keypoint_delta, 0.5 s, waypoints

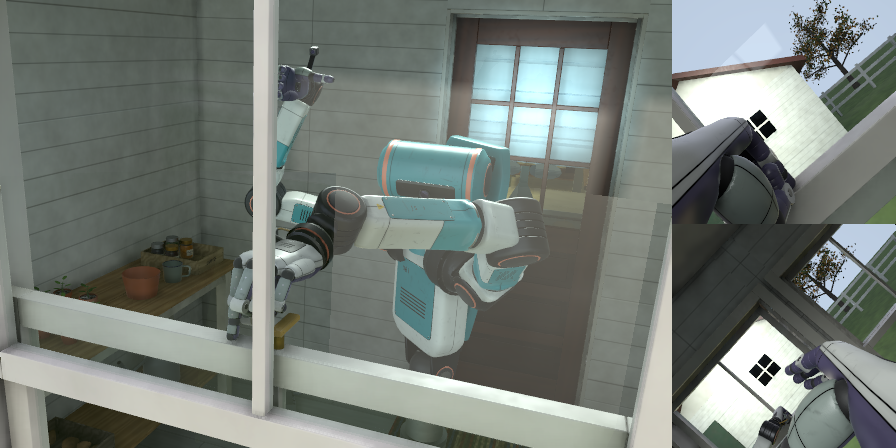R -62 74 1384, 51 -7 -86, -86 -12 -50, 93, tips 15 -10 122, 21 103 119, 4 105 123, -13 105 119, -28 101 98. L -102 329 671, -29 81 -51, 39 59 70, 0, tips 22 -45 80, 18 -51 120, 6 -36 87, -9 -31 78, -20 -32 71. Camera 1890, 1 28 96, 100 -4 0

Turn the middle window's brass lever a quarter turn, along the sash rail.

R500500500 L531478504515515523513519521t499500500i500501500m501500500r500500500l500500500
